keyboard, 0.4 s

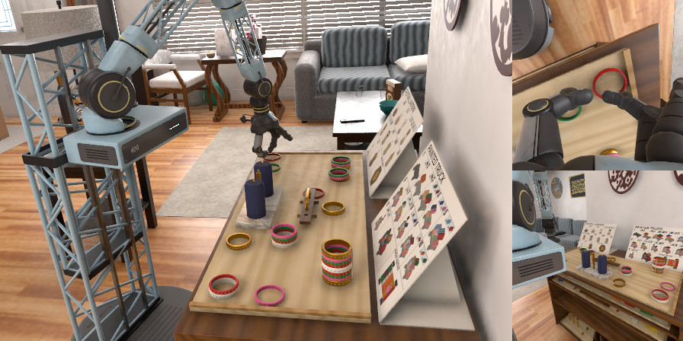R -2 678 1727, 8 99 11, 56 -13 82, 14, tips 0 -20 158, 30 124 157, 0 17 160, -30 122 159. Base. Camera 723, -3 40 92, 100 7 0

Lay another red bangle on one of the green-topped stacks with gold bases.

> a2 f22 w1
